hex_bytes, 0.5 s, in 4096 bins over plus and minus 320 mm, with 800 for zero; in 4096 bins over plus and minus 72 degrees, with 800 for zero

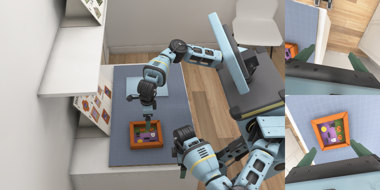R -4 1125 988, 0 100 -1, -7 1 100, 110. L 143 1145 730, -1 100 0, 4 0 -100, 110. Base. Camera 1279, -2 70 72, 100 2 0

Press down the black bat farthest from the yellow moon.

done
